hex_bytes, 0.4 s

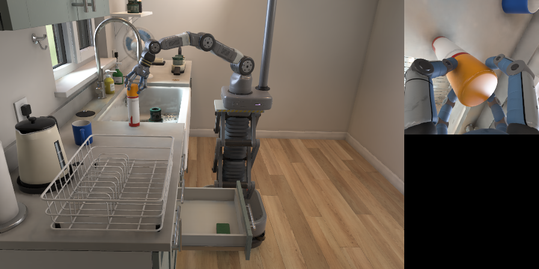R -331 404 1470, -44 87 -20, -86 -35 38, 54, tips 0 -34 122, 34 0 123, 0 34 123, -34 0 122. Camera 1035, 1 40 92, 100 -3 0

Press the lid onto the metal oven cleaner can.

82482982777B8807FF81A80070683A9608338628009478566A4833867
